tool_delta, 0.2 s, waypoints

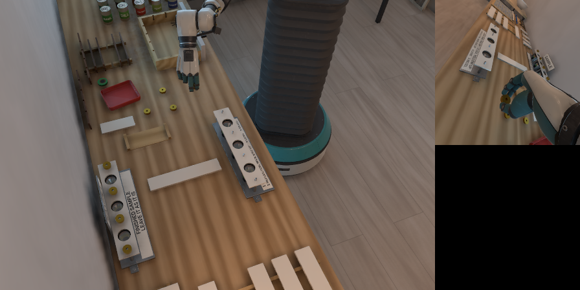R -84 1036 1045, 0 100 -4, 4 -4 -100, 17, tips 15 29 125, 24 59 125, 6 62 125, -10 43 56, -22 42 51. Base. Camera 1158, 0 80 60, 100 0 0

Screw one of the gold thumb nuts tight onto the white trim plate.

R531530500500501479485t501521493i498492497m500488494r500500500l500500500 B500500500
